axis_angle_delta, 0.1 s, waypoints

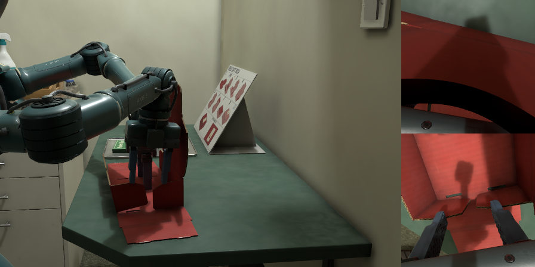R 473 -102 880, -10 -1 -99, 98 15 -10, 59. L 464 77 815, 1 0 -100, 15 -99 0, 91. Base. Camera 467 -985 1185, 13 96 -23, 99 -13 1

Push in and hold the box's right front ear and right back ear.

right position: 0.4 0.1 -1.1; rotation: 0.15 -0.99 0.01 3.7; gripper: 5.7
left position: -0.1 0.1 -0.9; rotation: 0.20 -0.94 -0.27 0.7; gripper: 9.2
base: 0.0 0.0 0.0
